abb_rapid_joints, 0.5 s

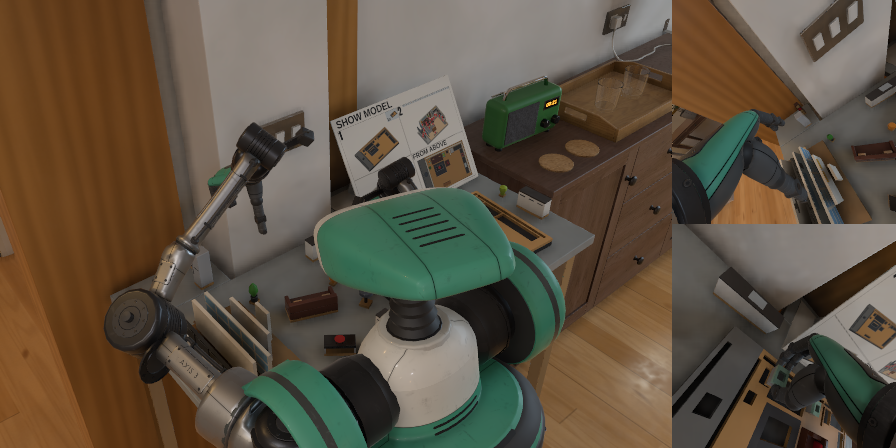R joints 39 31 2 96 18 -98 -2, 561 -412 68, -18 -19 -97, 98 -10 -16, 25, tips 15 25 124, 24 65 125, 6 65 125, -10 42 56, -22 42 51. L joints 103 15 -58 95 56 -111 64, 520 -11 325, 0 0 -100, -100 0 0, 96, tips 15 12 123, 24 -105 124, 6 -106 125, -10 -40 66, -21 -39 60. Torso joints 200. Base. Camera -402 514 1070, 63 -51 -59, -64 -77 -1
T_ROB_R: MoveAbsJ [39.2,30.7,1.9,95.7,18.4,-97.6,-2.3], vmax, fine, tool0;
T_ROB_R: g_MoveTo 25.3;
T_ROB_R: Set_thumb [15.4,25.0,124.1];
T_ROB_R: Set_index [23.7,65.4,125.2];
T_ROB_R: Set_middle [5.9,65.4,125.3];
T_ROB_R: Set_ring [-9.7,42.3,56.2];
T_ROB_R: Set_little [-21.8,41.7,50.8];
T_ROB_L: MoveAbsJ [102.8,15.0,-58.1,94.7,56.5,-111.0,63.7], vmax, fine, tool0;
T_ROB_L: g_MoveTo 96.0;
T_ROB_L: Set_thumb [15.1,12.3,123.0];
T_ROB_L: Set_index [24.0,-105.5,124.3];
T_ROB_L: Set_middle [5.9,-106.2,125.3];
T_ROB_L: Set_ring [-9.9,-40.3,66.0];
T_ROB_L: Set_little [-21.3,-38.7,59.6];
Set_torso [200.4];
Set_base [0.0,0.0,0.0];

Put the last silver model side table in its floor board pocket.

T_ROB_R: MoveAbsJ [38.1,30.6,1.6,95.7,17.7,-96.4,-2.1], vmax, fine, tool0;
T_ROB_R: g_MoveTo 10.4;
T_ROB_R: Set_thumb [16.3,38.5,121.2];
T_ROB_R: Set_index [22.9,58.4,123.3];
T_ROB_R: Set_middle [5.6,58.7,123.1];
T_ROB_R: Set_ring [-9.8,42.5,56.1];
T_ROB_R: Set_little [-21.2,40.9,51.2];
T_ROB_L: Set_thumb [15.1,12.0,123.1];
T_ROB_L: Set_index [23.6,-105.6,124.3];
T_ROB_L: Set_middle [5.5,-106.3,125.3];
T_ROB_L: Set_ring [-10.0,-40.1,66.4];
T_ROB_L: Set_little [-21.1,-38.7,59.4];
